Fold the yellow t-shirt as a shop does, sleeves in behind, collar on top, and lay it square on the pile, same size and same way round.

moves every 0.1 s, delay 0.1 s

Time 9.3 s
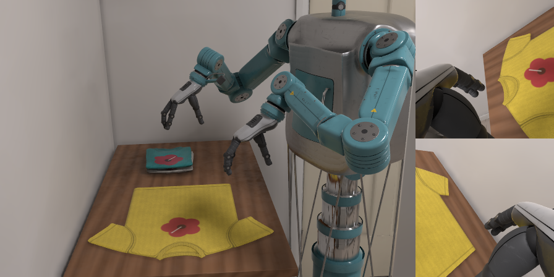C518 R479610625500600500407500464096t515488623i521606624m504606625e526597692 L524614541500600500593500536096t515512623i521394624m504394625e581584487

hold
B500503495
B502509482
B504517465
B506524450
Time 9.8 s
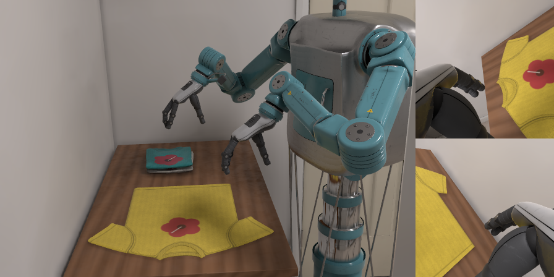C518 R481610628500600500405500469096t515488623i521606624m504606625e532597693 L521614542500600500595500531096t515512623i521394624m504394625e575584485

B507529441
B507531437
B507530439
B506526446
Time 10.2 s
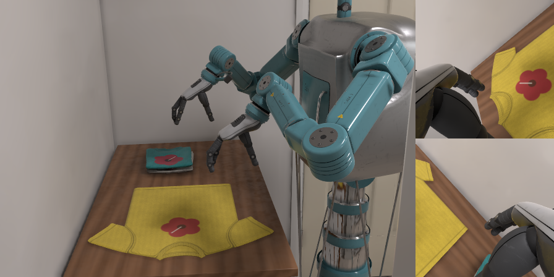C518 R487610636500600500401500485096t515488623i521606624m504606625e546597692 L513614544500600500599500515096t515512623i521394624m504394625e560584480

B505520458
B503512474
B501504490
hold
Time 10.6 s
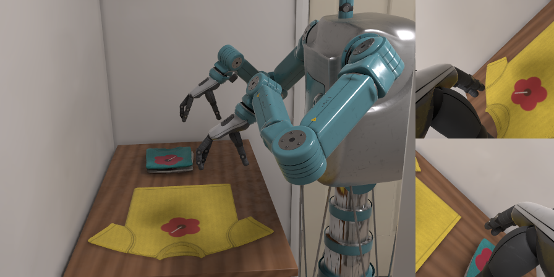C518 R492610641500600500400500497096t515488623i521606624m504606625e560597689 L508615547500600500600500504096t515512623i521394624m504394625e545584478

hold
hold
hold
hold
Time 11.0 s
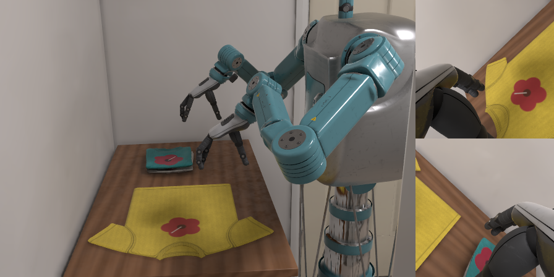C518 R492610641500600500400500496096t515488623i521606624m504606625e560597689 L508614547500600500600500504096t515512623i521394624m504394625e545584478

hold
R500501500 L500501500
R500505500e500506499 L500505500e503515504
R500513500e499515499 L500513500e506531507
R500521500e499522499 L500521500e506540508
R499526500e500525499 L499526500e507543509
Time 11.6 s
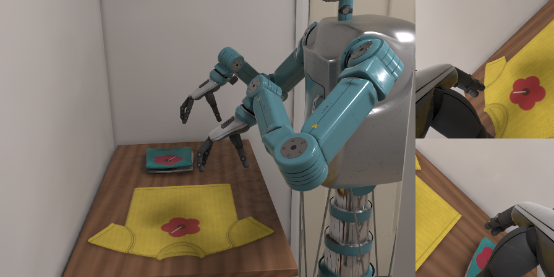C518 R492613641500600500400500496096t515488623i521606624m504606625e560600689 L508617547500600500600500504096t515512623i521394624m504394625e546591479

R499527500e500525499 L499526500500500500500e507542509
R500524500e499524500 L500524500e505537508
R500522500e498523500 L500522500e503535507
R500521500500500499500e497523500 L500521500e502534508
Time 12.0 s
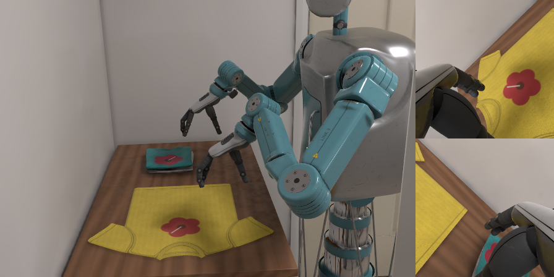C518 R492624641500600500400500496096t515488623i521606624m504606625e560611689 L508628547500600500600500504096t515512623i521394624m504394625e549608482

R500520500e497522500 L500520500e502534509
R500519500500500500500e497522500 L500519501e503535510
R500515501e496521500 L501516500e502535512
R501508500e495516500 L500509500e501528513
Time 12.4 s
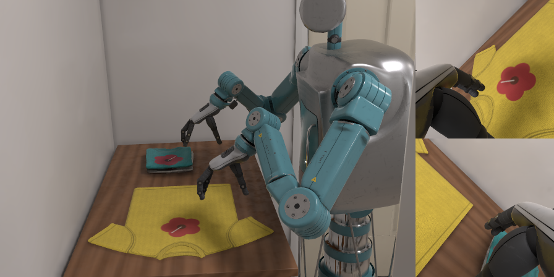C518 R492633641501600500400501496096t515488623i521606624m504606625e559621689 L508637547500600500600500504096t515512623i521394624m504394625e550623486

R500502500500500501500e497507500 L500502500e501514508
hold
hold
hold
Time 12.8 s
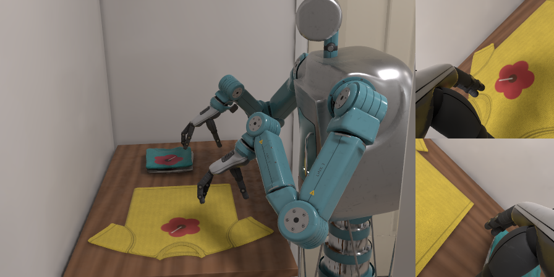C518 R492635641500600500400499496096t515488623i521606624m504606625e557625689 L508639547500600500600500504096t515512623i521394624m504394625e551631490

R500501500
R497500498t500505501i500495501m500494500 L496501498t500495501i500505501m500506500
R491500495t500511501i500489501m500489500 L487501495t500489501i500511501m500511500
R484501493t500511501i500488501m500488500 L479501492t500489501i500512501m500512500
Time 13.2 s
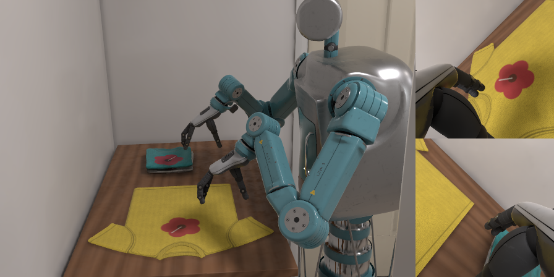C518 R491635640500600500400500496096t515491624i521602625m504603625e556625688 L507639547500600500600500504096t515509624i521398625m504397625e550630489

R481502491t500512500i500488500m500488500 L475501490t500488500i500512500m500512500
R480503490t500512500i500489500m500488500 L473502488t500488500i500511500m500512500
R478504490t500512500i500489500m500488500 L471503488t500488500i500511500m500512500
R477505490t500513500i500489500m500488500 L469504488t500487500i500511500m500512500
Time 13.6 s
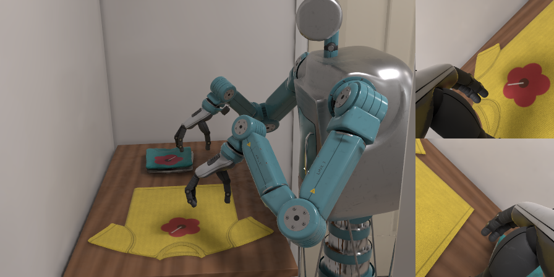C518 R483636637500600500400500497066t515506624i521587626m504587625e549625683 L496640542501600500600499504066t515494624i521413626m504413625e549628487

R476507489500499500500t500504500i500499500m500499500 L468504487t500496500i500502500m500501500
R476509489t501512499i500493499m500497499 L469505487t500487499i500507499m500503499
R477510489t500501500i500497500m500497500 L470507488t500499500i500503500m500503500
R478511490t500504500i500496500m500497500 L470508488500499501500t500496500i500504500m500503500
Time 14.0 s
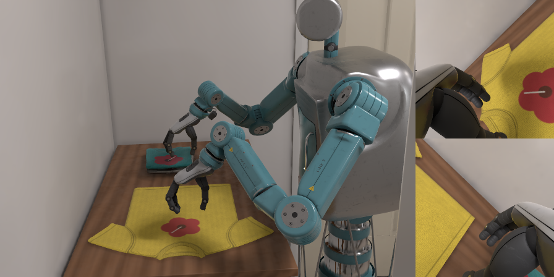C518 R474638633501600500400501496051t515515624i521580625m504582625e544625678 L484642538501600500600499504051t515485624i521420625m504418625e547626486

R479512490t500513498i500490499m500493499 L472509488t501488498i500510499m500507499
R480513491t500501500i500499500m500499500 L474510489t500499500i500501500m500501500
R481513492t500497500i500502500m500499500 L477511491t500504500i500498500
R483514492 L479511492t499508501
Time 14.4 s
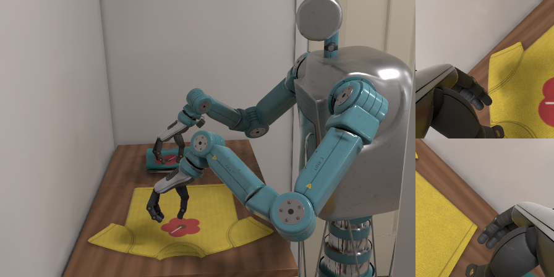C518 R464644629501600500400501496034t516525623i521571625m504575625e540626672 L471646533501600500600499505034t516475623i521429625m504425625e544624486

R485514493 L482511493
R488516494 L484513494
R489518496 L486516494e498499500
R491519496 L489517495
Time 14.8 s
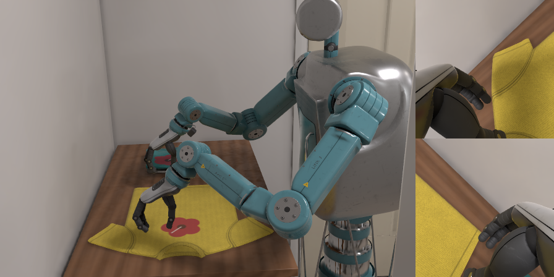C518 R457651626501600500400501496044t515518624i521577625m504576625e537626667 L462652530501600500600499504045t515483624i521424625m504423625e542623488

R492518496 L491517496
R494517497 L493516497
R495516498 L495515498
R497512499 L496511499
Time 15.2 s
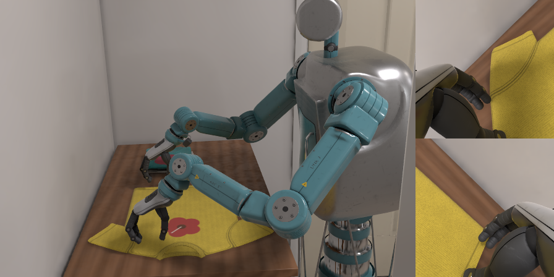C518 R454658624500600500400500496044t515518624i521577625m504576625e537627665 L458658528500600500600500504045t515483624i521424625m504423625e542624488

hold
L500501500
R500500500
hold
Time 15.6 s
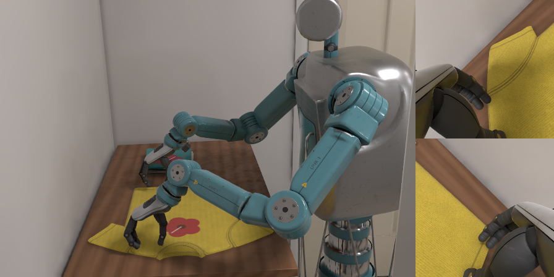C518 R453661624500600500400500496044t515518624i521577625m504576625e537628664 L457661528500600500600500504045t515483624i521424625m504423625e542624489

R500502500 L500501500
R500505500 L500505500
R499508500 L499508501
R499509501 L499509502
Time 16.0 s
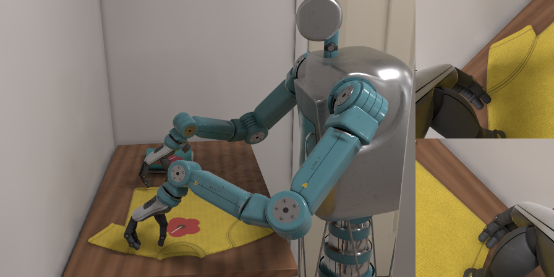C518 R453662624500600500400500496044t515518624i521577625m504576625e538628664 L458662528500600500600500505045t515483624i521424625m504423625e542625489

R499509501 L499509502
R500509501 L500509501
R500507500 L500507501
L500507500
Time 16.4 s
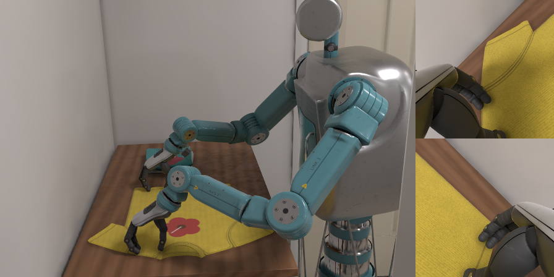C518 R453665624500600500400500496044t515517624i521576625m504576625e538629664 L457665529500600500600500504045t515483624i521424625m504423625e543626490

R500505500t500499500 L500506500
Rm500501501 Li500499500
Rt500499501 L501505500t501499500
R500504500
Rm500502501 L500504500m500501500
hold
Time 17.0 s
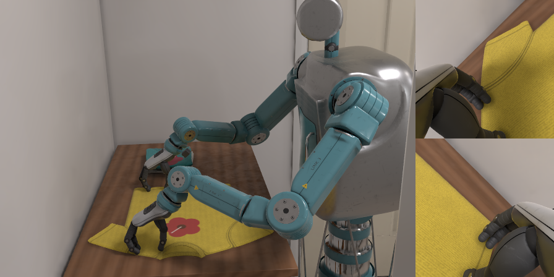C518 R453665624500600500400500496044t515517625i521576625m504576625e538629664 L457666529500600500600500505045t515483624i521424625m504423625e543626491

hold
Li501498501
Ri500501501
Rt500499500 Lt502499501
Rm500502500 Lt502499500
Rt500506500i500495500m500495500 Lt501495500i500506500m500505500
Ri500493500
R500504500m500495500 Lt500495500i499506500
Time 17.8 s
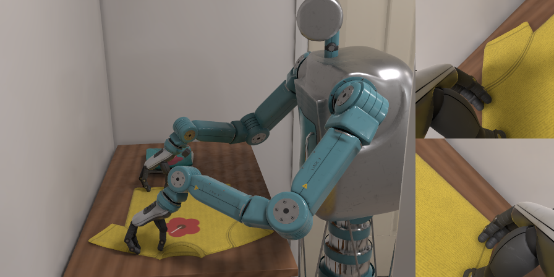C518 R453665624499600500400499496039t515519625i521573626m504573625e538629664 L457665529499600500600500504040t515482624i522427626m504427625e543626491

Rt500506500i500493500m500495500 L501504500t500495500i500507500m500505500
Rt500506499i500492499m500495500 Li500507500
Rt500506499i500492499m500495500 Lt500495500i500507499m500505500
R501504501t500506500i500493500m500495500 Lt500495500i500507499m500505500
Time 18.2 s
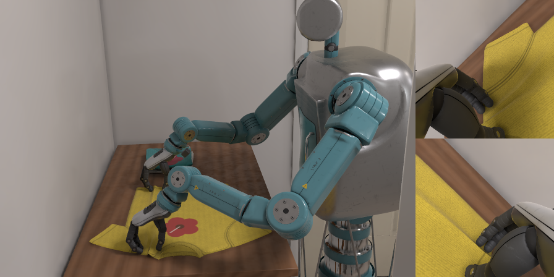C518 R453665624500600500400500496028t515524625i521566626m504568625e538629664 L457665529500600500600500504032t515478625i521432626m504432625e543626491

Ri500495500m500495500 Lt500495500i500506500
Rt500504500i500494500m500495500 Lt500494500m500505500
Rt500506500i500493500m500495500 Lt500494500i500505500m500505500
Rt500506500i500494500m500495500 Lt500493499i500506499
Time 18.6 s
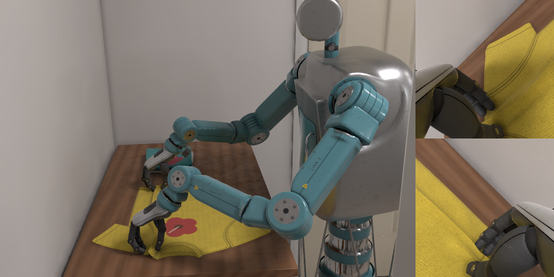C518 R453665624500600500400500496018t515528625i521560626m504562625e538629664 L457665529500600500600500504022t515474625i521438626m504437625e543626491

R500505500t500506499i500493499m500495500 Lt500493499i500506499m500505500
Rt500507499i500493499m500495500 Lt500494500i500505500m500505500
Rt500507499i500493499m500495500 Lt500495500i500504500m500505500
R501504500m500495500 Lt500495500i500504500m500505500
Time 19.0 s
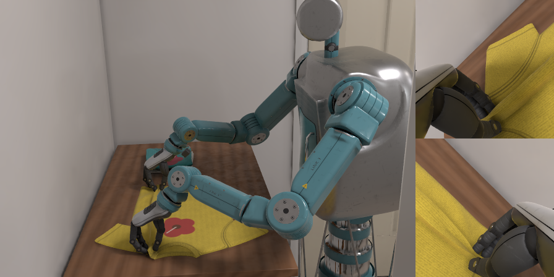C518 R453665624500600500400500496005t515534625i521553626m504555625e538629664 L457665529500600500600500504009t515468625i521445625m504444625e543626491

Rt500501500i500497499m500495500 L500505500t500494500i500505500m500505500
Ri500499500m500495500 Lt500493500i500505500m500505500
Rm500495500 Lt500497500i500506499m500505500
Rt500507498i499495498m500498499 L500504499t500498499m500506499
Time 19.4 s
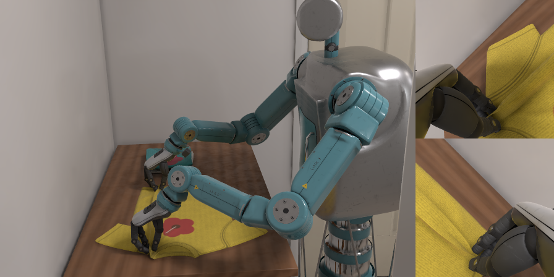C518 R453665624499600500400499496003t515533625i521552626m504551626e538629664 L457665529500600500600500505003t515466626i522448626m504448626e543626491

Rt502519494i498488495m500495497 Lt501489497i499506498m500503498
Rt503529489i498481492m501492495 Lt502478493i498512495m500506496
Rt504532487i498479490m501491495 L501504500t503468487i497519491m501509494
Lt504466485i497520490
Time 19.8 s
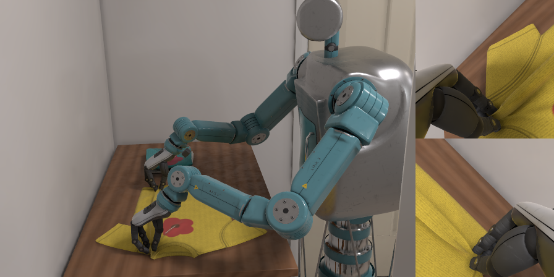C518 R453665624500600500400500496000t515535625i520551626m505550625e538629664 L457665529500600500600500504001t515465625i522451625m504449626e543626491

Rm500490495
hold
hold
Rt504531486 L500505499
hold
hold
L500504499
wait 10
R500497500500500500500 L500498499499500501500
R500489501 L500490499
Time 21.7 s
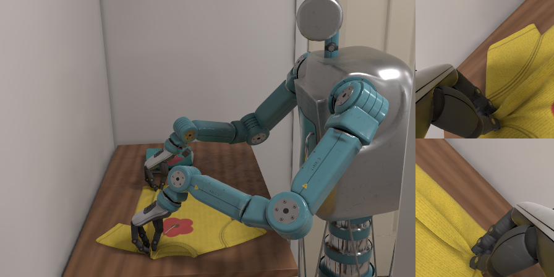C518 R453665624500600500400500496000t515536625i522550626m505550625e538629664 L457665529500600500600500504000t515465625i521450625m505449626e543626491

R499481501500500501500 L500481500500500501500
R500475501500500502500 L500475500500500502500
R500472500500500502500 L500472499
R500471500 L499470499500500502500
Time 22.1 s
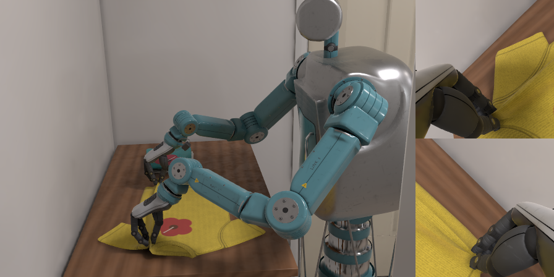C518 R453658625498600500400498496000t515536625i522550626m506550626e537628665 L457658529498600500600502504000t515464625i521450625m505449626e542624489

R499470500500500501500 L499470500
R499470500500500502500 L500470500500500502500
R500472500500500502500 L500472500
R500475500 L500475500499500501500
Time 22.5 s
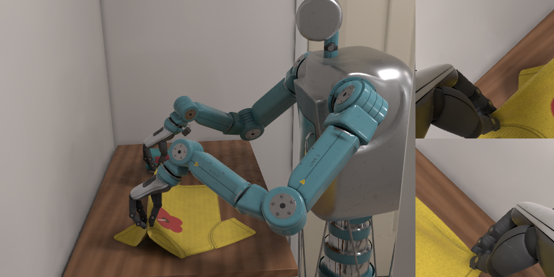C518 R452645625495600500400495496000t515536625i522550626m506550626e534625665 L457645529495600500600505504000t515464625i521450625m505448626e539621488

R500479501500500501500 L500478500499500501500
R500483500 L499483500500500501500
R500490500 L500490500
hold
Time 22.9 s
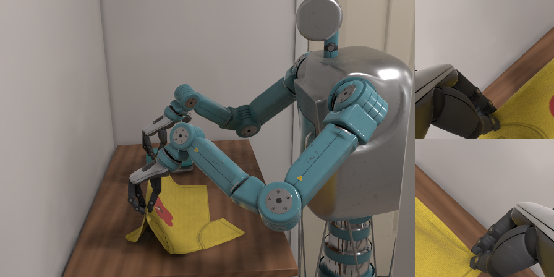C518 R453636625494600500400494496000t515536625i522550626m506550626e532622666 L457636529493600499600507504000t515464625i521450625m505448626e537618488

hold
hold
hold
hold
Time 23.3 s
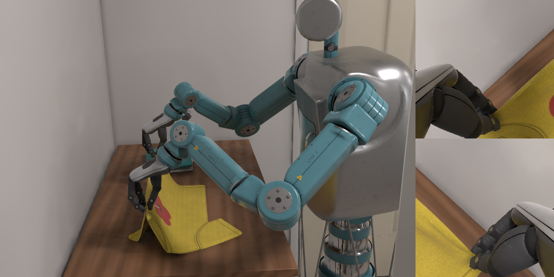C518 R452635625494600500400494496000t515536625i522550626m506550626e531621666 L457635529493600499600507504000t515464625i521450625m505448626e537618488

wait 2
R498493500500500501500 L498493500500500501500
R496486500500500502500 L496485499
R494480500500500502500 L494480499500500502500
R493478500500500502500 L493479499500500502500
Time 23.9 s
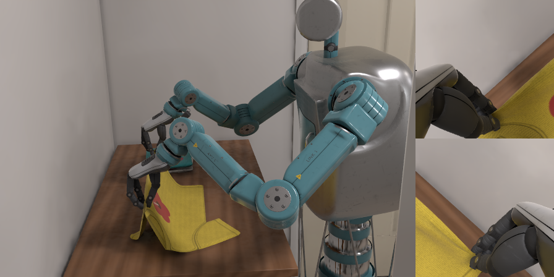C518 R452632625492600500400492496000t515536625i522550626m506550626e530620665 L456632528492600499600508504000t515464625i521450625m505448626e535616488

R492476500500500502500 L492476499500500502500e490486500
R491475500500500503500 L491474499500500502500
R489472500500500503500 L489473499500500503500
R488471500500500503500 L488472499500500503500
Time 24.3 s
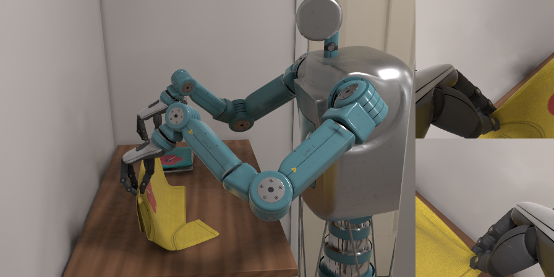C518 R447620625488599500401488496000t515536625i522550626m506550626e524614663 L452620528489599499599512504000t515464625i521450625m505448626e530610489

R486470499500500503500 L486470498499500503500
R485470499500500504500 L485469498500500503500
R484470500499500504500i497479490 L484469499500500504500
R484471500499500503500 L483470499500500504500
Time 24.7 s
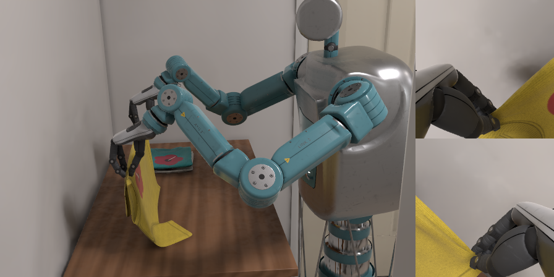C518 R442609624484599500401484496000t515536625i522550626m506550626e520608661 L446609528485599499599515504000t515464625i521450625m505448626e526604491

R482471499500500503500 L482471499500500503500
R481472499500500503500 L482472498500500503500
R481473499500500503500 L481474498499500503500
R481475499500500503500 L480475499499500503500
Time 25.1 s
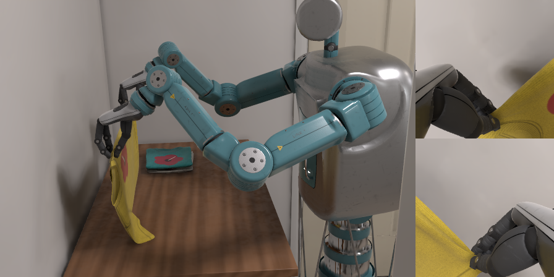C518 R434596624480598499402480496000t515536625i522550626m506550626e514599658 L438596527480598499598520504000t515464625i521450625m505448626e520596495

R480477499500500503500 L480477499500500503500
R481479499500500503500 L481479499500500503500
R482481499500500503500 L482481498
R483483499 L484482499500500502500
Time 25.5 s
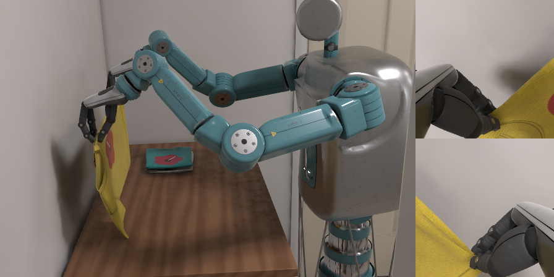C518 R425585624476597499403476496000t515536625i522550626m506550626e510587653 L429585527477597499597523504000t515464625i521450625m505448626e516584501

R485485499500500502500 L485485499500500503500
R488488499 L487488499
R493493500 L493493500
R497498500500500501500 L498498500
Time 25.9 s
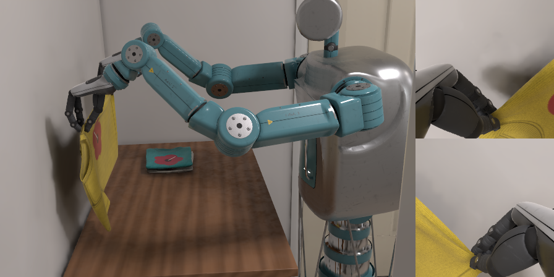C518 R419579623475597499403475495000t515536625i522550626m506550626e509581650 L423579527474597499597526504000t515464625i521450625m505448626e514579504

R500500500
hold
hold
hold
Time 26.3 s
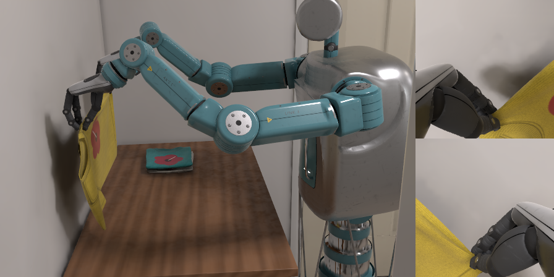C518 R418579623474596499404474495000t515536625i522550626m506550626e509580649 L422579527474597499596526504000t515464625i521450625m505448626e514578504

hold
hold
hold
hold
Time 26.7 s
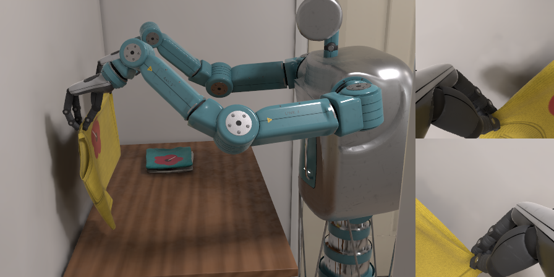C518 R418579623474596499404474495000t515536625i522550626m506550626e509580649 L422579527474597499596526504000t515464625i521450625m505448626e514578504

hold
hold
hold
hold
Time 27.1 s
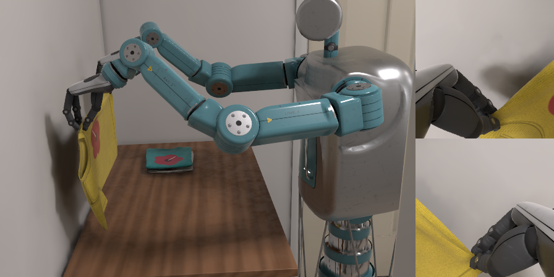C518 R418579623474596499404474495000t515536625i522550626m506550626e509580649 L422579527474597499596526504000t515464625i521450625m505449626e514578504

hold
hold
hold
hold
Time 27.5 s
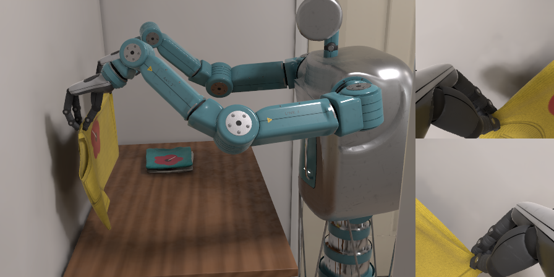C518 R418579623474596499404474495000t515536625i522550626m506550626e509580649 L422579527474597499596526504000t515464625i521450625m505449626e514578504

hold
hold
hold
hold
